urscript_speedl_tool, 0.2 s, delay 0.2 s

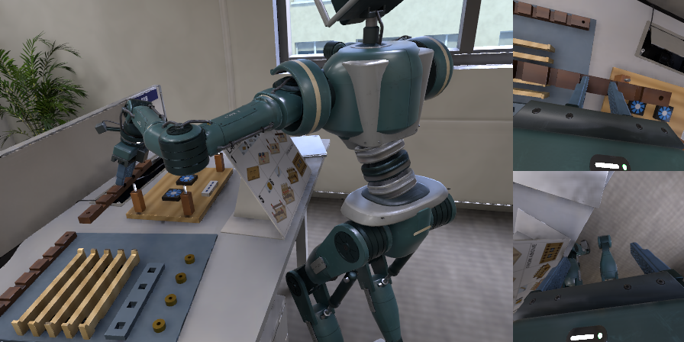R 248 396 1283, 0 100 0, 88 0 48, 110. L -411 426 923, -43 90 7, 18 1 98, 36. Base. Camera 605, -4 43 90, 100 9 0

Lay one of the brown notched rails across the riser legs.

speedl(in_tool([0.000, 0.000, 0.000, 0.00, 0.00, 0.00]), a=5) # right
rq_move(0) # right
speedl(in_tool([-0.131, 0.239, -0.061, -0.02, 0.02, 0.06]), a=5) # left
rq_move(195) # left
set_base([0.000, 0.000, 0.00])
